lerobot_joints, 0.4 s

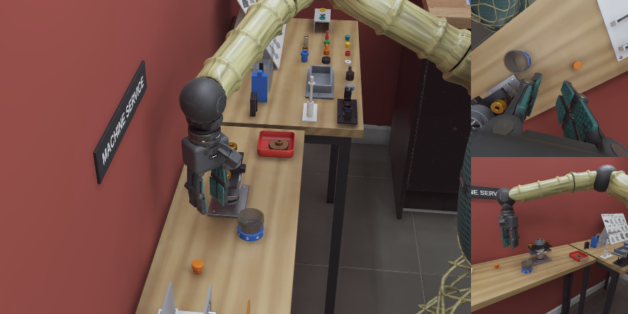R joints 120 10 66 86 -59 -77 -64, 746 131 136, -1 -2 -100, 77 64 -2, 38. Torso joints 498. Camera 585 1256 1002, 8 -83 -56, -100 -9 -1
{"j1.pos": 119.6, "j2.pos": 10.2, "j3.pos": 65.7, "j4.pos": 86.5, "j5.pos": -58.6, "j6.pos": -76.9, "j7.pos": -64.2, "grip.pos": 34, "t1.pos": 497.6}

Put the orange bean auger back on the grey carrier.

{"j1.pos": 113.8, "j2.pos": 3.4, "j3.pos": 67.5, "j4.pos": 80.2, "j5.pos": -62.4, "j6.pos": -75.9, "j7.pos": -80.5, "grip.pos": 34, "t1.pos": 498.0}
